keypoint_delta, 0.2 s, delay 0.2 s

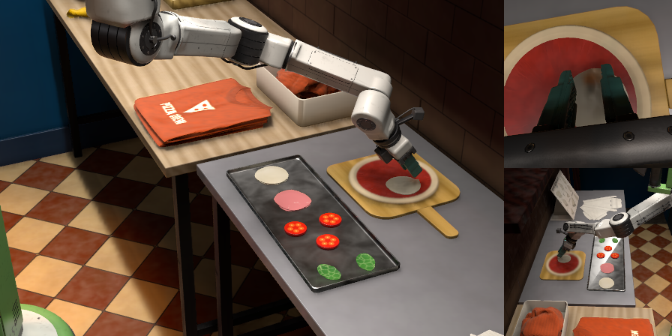R 377 1064 1759, 53 81 25, 44 0 -90, 30. Base. Camera 1128, -1 52 86, 100 1 0

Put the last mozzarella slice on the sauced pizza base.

R428466511484505503491505507 B500500500
